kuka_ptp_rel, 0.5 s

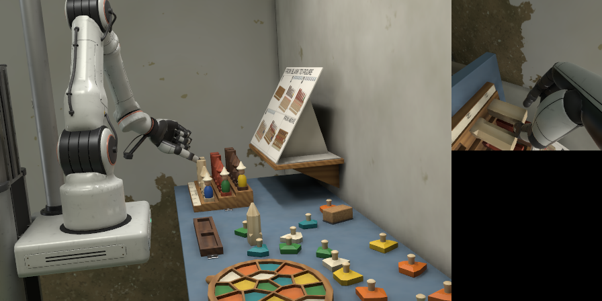R joints -79 15 126 -123 41 55, 340 533 110, 83 -4 -56, -2 100 -9, 20, tips 22 38 176, 22 96 178, 9 61 99, -14 59 86, -31 57 78. Torso joints 461. Base. Camera 248 -1261 433, 11 98 -17, 99 -12 -8

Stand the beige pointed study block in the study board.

PTP_REL {A1 6.74, A2 -13.70, A3 3.59, A4 22.26, A5 -9.08, A6 -15.95}
GRIP(20.5)
SET_middle({middle_x -1.1, middle_y -0.4, middle_z 2.0})
SET_ring({ring_x 0.1, ring_y 1.1, ring_z 4.1})
SET_little({little_x 0.4, little_y 0.9, little_z 1.5})
